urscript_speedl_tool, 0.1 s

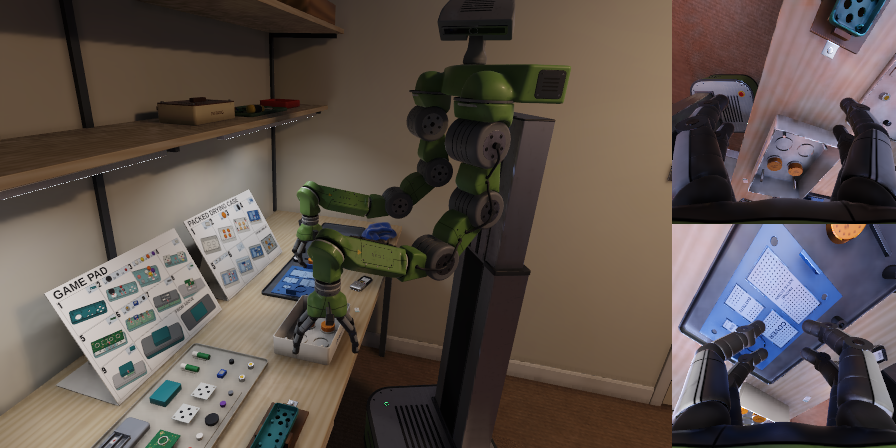R -74 645 1315, 0 100 -1, 88 0 48, 40, tips 19 -28 147, 18 28 146, -18 28 146, -18 -28 146. L -5 615 802, -1 100 1, -100 -1 -7, 125, tips 18 71 147, 18 -70 147, -18 -70 147, -18 71 147. Base. Camera 730, 1 35 94, 100 -3 0

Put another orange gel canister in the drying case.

speedl(in_tool([0.215, 0.130, 0.015, 0.06, 0.01, 0.65]), a=5) # right
rq_move(174) # right
set_thumb([0.000, 0.000, 0.000]) # right
set_index([0.000, 0.000, 0.000]) # right
set_middle([0.000, 0.000, 0.000]) # right
set_ring([0.000, 0.000, 0.000]) # right
speedl(in_tool([0.000, 0.000, 0.000, 0.00, 0.00, 0.00]), a=5) # left
rq_move(1) # left
set_thumb([0.000, 0.000, 0.000]) # left
set_index([0.000, 0.000, 0.000]) # left
set_middle([0.000, 0.000, 0.000]) # left
set_ring([0.000, 0.000, 0.000]) # left
set_base([0.000, 0.000, 0.00])
